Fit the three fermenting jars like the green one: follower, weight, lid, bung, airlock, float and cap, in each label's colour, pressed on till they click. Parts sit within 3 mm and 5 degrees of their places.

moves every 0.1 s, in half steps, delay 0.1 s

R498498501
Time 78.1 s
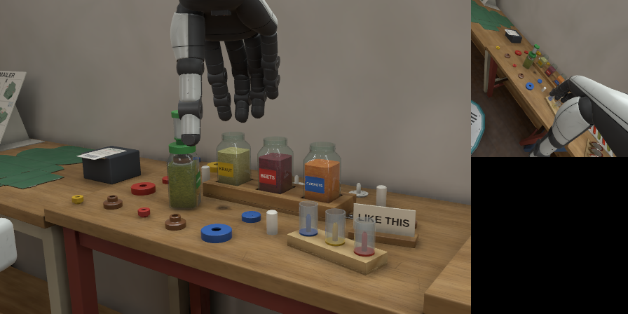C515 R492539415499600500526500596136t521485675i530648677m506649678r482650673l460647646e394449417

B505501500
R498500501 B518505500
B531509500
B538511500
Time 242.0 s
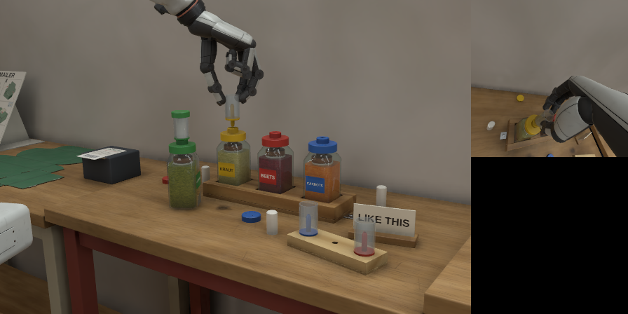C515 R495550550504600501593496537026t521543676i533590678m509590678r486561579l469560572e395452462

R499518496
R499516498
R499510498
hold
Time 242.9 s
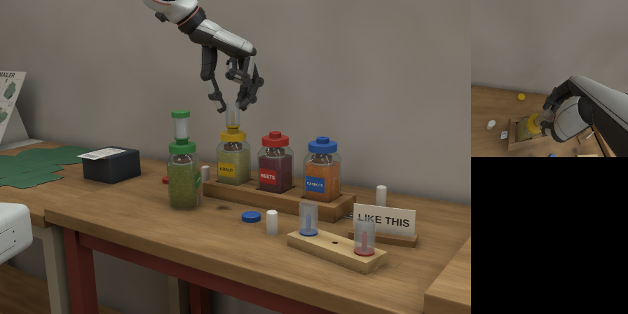C515 R495554550504600501593496537026t521542676i534590678m509591678r486561579l469560572e396452463

Rt500499500i500502500m500502500
Rt500498500i500503500m500502500
Rt500496500i500504500m500504500
Rr500499501l500499501
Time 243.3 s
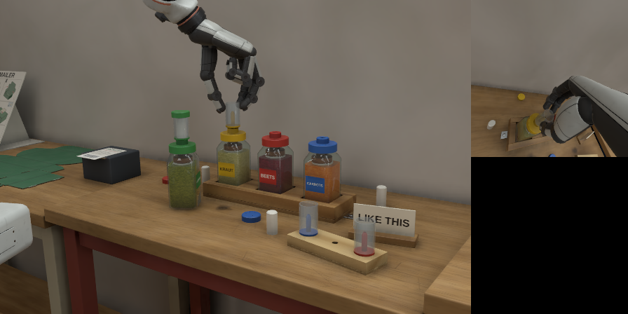C515 R495554550504600501593496537031t521540677i534592678m509593678r486561579l469560572e396452463

Rr500499505l501498505
Rr500498505l500498504
Rr500498510l501498508
R497486499r500499506l500499505
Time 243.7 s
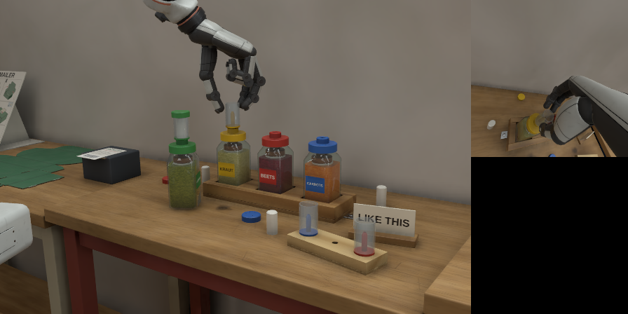C515 R495554550504600501593496537037t521537677i534595678m509596678r486559583l469558576e396452463

R497474497501500497500t501503500i500499500m500497500r500499508l501498507
R495470493504500494500t501509500i500493500m500491500
R494476490504500494500t500511500i500489500m500488500l501499503
R495484493t500504500m500494500
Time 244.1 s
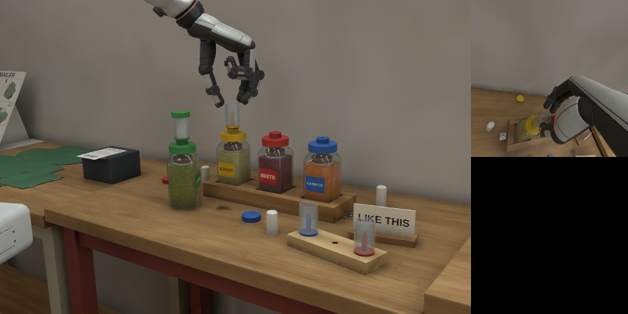C515 R495550550506600502593493537032t521540677i534594678m509593678r486557592l470555583e394451461

Rt500504500i500496500m500496500
R499498498500500500500t500502499m500498499
R499498498t501513496i499496498m500493497r500500497l500501498
Rt500503500i500496500m500495500r500500501l500500501
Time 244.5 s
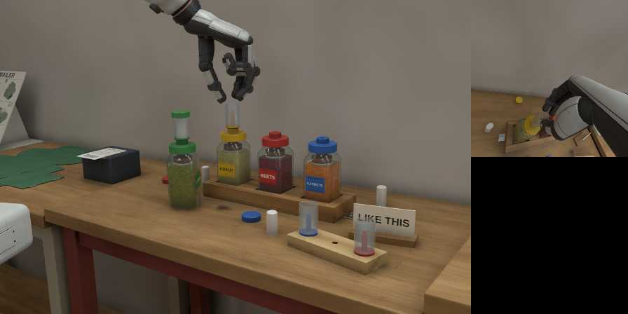C515 R494548549508600503592492537017t521547676i534585678m509585678r486557593l470555584e393451459

Rl500500501
Rt499497502m500498501
Rt500502501i500497500m500495500
Rt500504500i500496500
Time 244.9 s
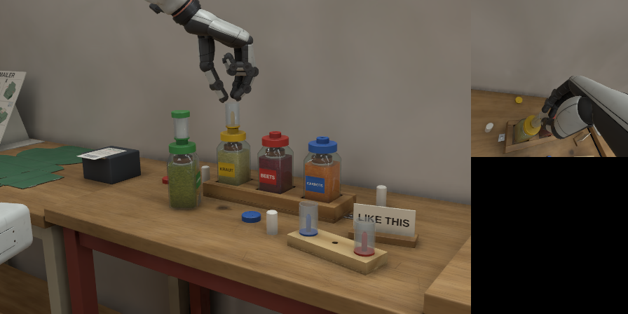C515 R494548549508600503592492537009t521551676i534581678m509580678r486557594l470555585e393451459

Rt500505500i500496500m500496500
Rt500505500i500496500m500497500
R499500498t500504500i500496500
R499506498t500504500i500496500
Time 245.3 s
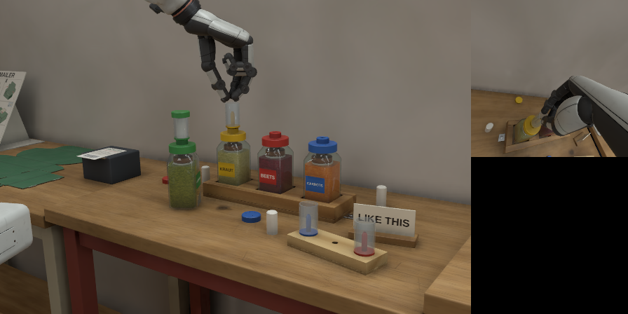C515 R494548549508600503592492537000t521556677i534577678m509575678r486557594l470555585e393451459

R497514499t501516494i498493497m499492496r500500498l501500498
R497522499t503530487i496486494m499485492r500500496l501500496
R497532497t504531486i496487494m499485492
R497546497t504530487i497487495r500500496l501501496
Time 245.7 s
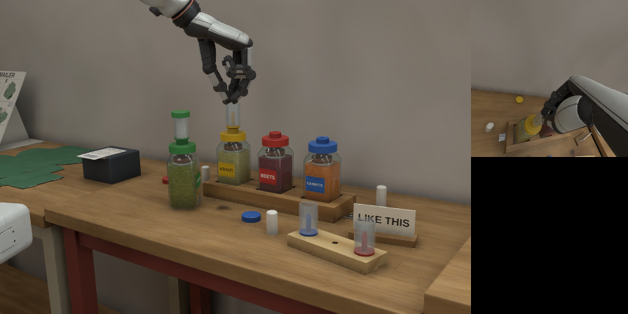C515 R494550549508600503592491537000t521560676i533572677m509572676r486557592l470555583e393451460

R496556495t504531486m498486493r500500496l501501496
R499558496i497487494r500500496
R499556498497500503500t504532485i496487494m497486493r499501496l500501497
R502542499t503533485i496486494r499501496l500501497
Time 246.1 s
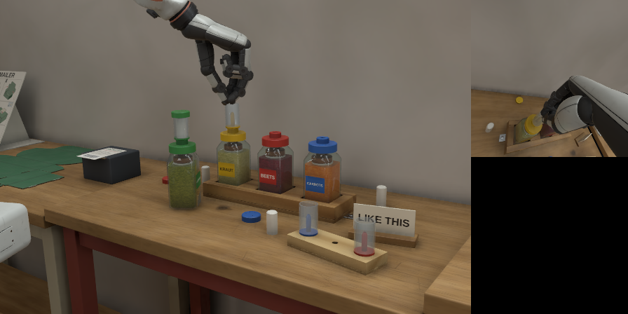C515 R493550549510599505592489538000t522560676i534572677m512570675r486557587l471556578e393451460

R503526501t503534484m496486493
R504512500t504535483i496485493m496485493r500502498l500501498
R504498500t504536483r500502498
R503488501t504537482i495485493m495484492l500501499
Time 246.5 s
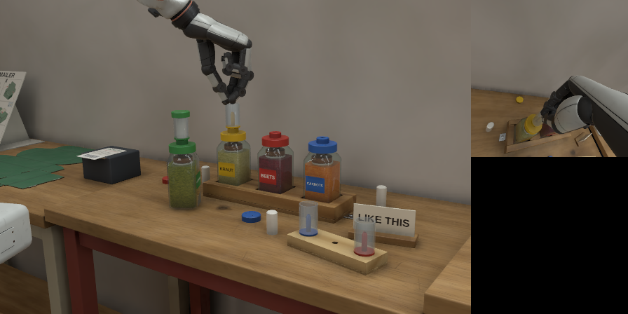C515 R494550549508600504592491538000t523560676i534572677m512570676r486558583l470558575e393451460

R500480500
R499478498t502524489i498493496m496491494r500500502l501499502
R499486498t500500497i501509500m497508499r500497505l501497504
Rt499483501i502520502m498518501r500498509l501498509
